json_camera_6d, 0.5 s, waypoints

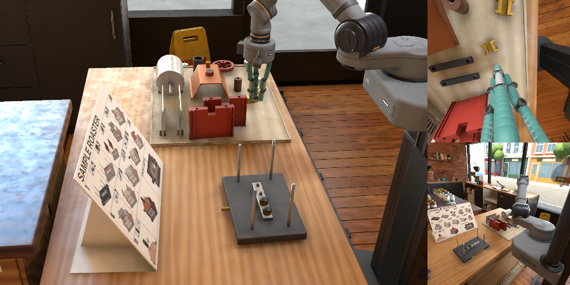R 142 -157 1747, -2 84 54, 81 -30 50, 21. Base. Camera 877, 2 -84 -54
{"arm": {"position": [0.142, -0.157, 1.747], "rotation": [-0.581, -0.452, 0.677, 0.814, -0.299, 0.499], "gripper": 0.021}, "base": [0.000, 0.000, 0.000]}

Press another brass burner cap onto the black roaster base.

{"arm": {"position": [0.139, -0.175, 1.633], "rotation": [-0.589, -0.439, 0.679, 0.808, -0.309, 0.501], "gripper": 0.012}, "base": [0.000, 0.000, 0.000]}
